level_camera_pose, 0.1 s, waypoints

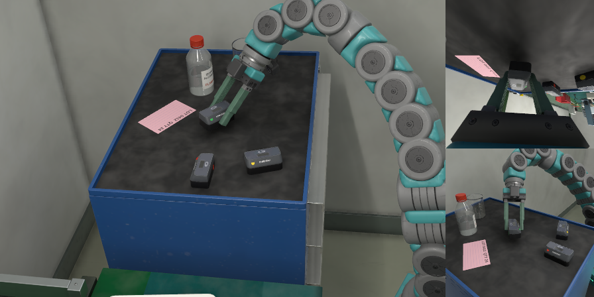R -65 794 1158, -58 76 -29, 53 9 -84, 41. Camera 1686, -4 61 79, 100 7 0
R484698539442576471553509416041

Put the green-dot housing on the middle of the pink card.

R474699544438576481538508408033
